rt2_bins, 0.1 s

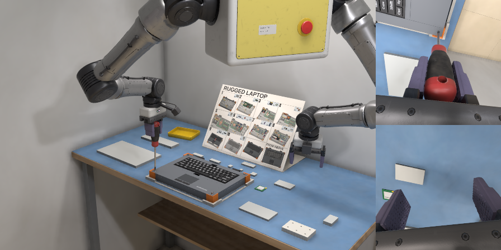R 172 -281 119, 14 -11 -98, -61 -79 0, 94. L 453 215 200, -1 0 -100, -55 84 1, 31. Base. Camera -1155 624 829, 89 -30 -34, -33 -95 -1

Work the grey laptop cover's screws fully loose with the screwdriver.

0 128 128 128 128 128 128 0 128 128 128 127 127 84 195 128 128 128
